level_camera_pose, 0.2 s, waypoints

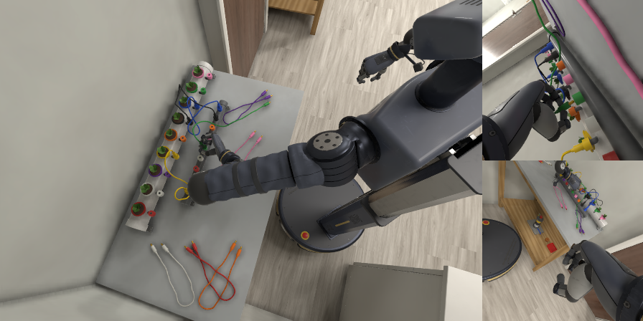R 473 966 677, 0 100 0, -98 0 -21, 12, tips 18 28 107, 18 66 108, 6 44 74, -10 41 66, -21 39 60. L -233 1010 432, -98 17 13, -13 0 -99, 1, tips 19 -35 106, 19 -56 106, 7 -45 63, -10 -43 56, -22 -42 51. Base. Camera 1106, -5 94 33, 100 5 0
R618742419500600500402500479012t500500500i500500500m500500500r500500500l500500500 L442752358402517513487500401001t500500500i500500500m500500500r500500500l500500500 B500500500

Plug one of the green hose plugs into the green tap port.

R618742419500600500402500479011 L442753358402518513487500401000t501482488i503515492r500501500
